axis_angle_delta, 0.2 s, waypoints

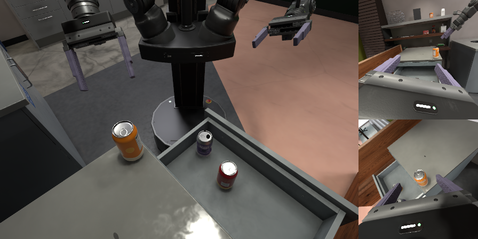R 599 -178 459, 63 26 -73, 29 -95 -10, 110. L 388 285 438, 81 -58 -7, -57 -75 -34, 110. Camera 967 33 729, -66 -7 -75, -5 100 -5

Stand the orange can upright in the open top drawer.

right position: 0.9 1.3 -2.5; rotation: -0.47 0.15 -0.87 5.8
left position: 0.0 0.0 0.0; rotation: 0.02 -0.66 -0.75 0.1
